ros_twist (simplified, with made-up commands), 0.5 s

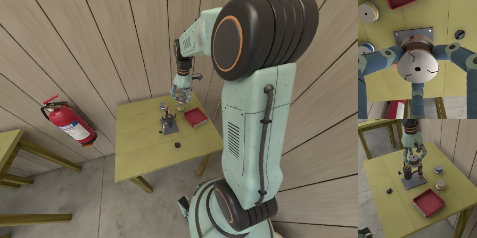R 462 -118 258, 0 1 -100, -63 78 1, 42, tips 0 -29 145, 26 15 145, -25 15 145. Base. Camera 37 169 704, 53 -33 -78, -53 -85 0

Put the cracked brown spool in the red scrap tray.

twist: {linear: {x: -0.020, y: -0.190, z: -0.087}, angular: {x: 0.00, y: 0.00, z: -0.13}}
gripper: {position: 0.027}
thumb: {thumb_x: 0.000, thumb_y: 0.000, thumb_z: 0.000}
index: {index_x: 0.000, index_y: 0.000, index_z: 0.000}
middle: {middle_x: 0.000, middle_y: 0.000, middle_z: 0.000}
cmd_vel: {linear: {x: 0.000, y: 0.000}, angular: {z: 0.000}}
